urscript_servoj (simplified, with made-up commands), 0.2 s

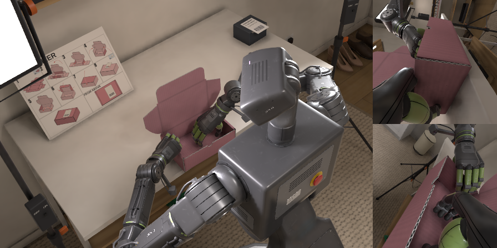R joints 53 47 -70 109 75 -53 -32, 424 -91 817, 16 0 -99, 10 99 2, 61, tips 13 9 123, 19 87 125, 4 84 125, -13 85 122, -27 87 109. L joints 24 42 -48 110 65 -24 -65, 476 59 830, 70 -27 -67, 5 94 -33, 13, tips 11 -39 123, 21 -68 124, 4 -66 124, -13 -69 122, -27 -74 109. Torso joints 391. Base. Camera -431 566 2017, 58 -38 -72, -62 -78 -9
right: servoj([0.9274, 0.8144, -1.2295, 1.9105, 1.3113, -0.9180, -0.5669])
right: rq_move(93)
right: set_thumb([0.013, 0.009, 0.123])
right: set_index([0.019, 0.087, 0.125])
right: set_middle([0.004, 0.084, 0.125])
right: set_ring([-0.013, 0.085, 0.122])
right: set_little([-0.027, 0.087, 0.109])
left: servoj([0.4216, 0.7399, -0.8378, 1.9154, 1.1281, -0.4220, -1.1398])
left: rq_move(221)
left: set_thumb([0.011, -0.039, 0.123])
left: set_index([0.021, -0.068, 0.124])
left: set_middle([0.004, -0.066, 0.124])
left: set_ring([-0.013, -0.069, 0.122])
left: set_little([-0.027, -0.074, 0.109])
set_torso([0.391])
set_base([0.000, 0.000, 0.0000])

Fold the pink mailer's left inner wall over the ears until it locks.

right: servoj([0.9118, 0.8144, -1.2389, 1.8926, 1.3178, -0.9082, -0.5920])
right: rq_move(99)
right: set_thumb([0.015, 0.010, 0.124])
right: set_index([0.021, 0.085, 0.126])
left: servoj([0.4231, 0.7447, -0.8493, 1.9200, 1.1365, -0.3978, -1.1743])
left: rq_move(255)
left: set_thumb([0.016, -0.048, 0.121])
left: set_index([0.021, -0.069, 0.124])
left: set_middle([0.004, -0.064, 0.124])
left: set_ring([-0.013, -0.066, 0.121])
left: set_little([-0.028, -0.073, 0.109])
set_base([0.000, 0.000, 0.0003])
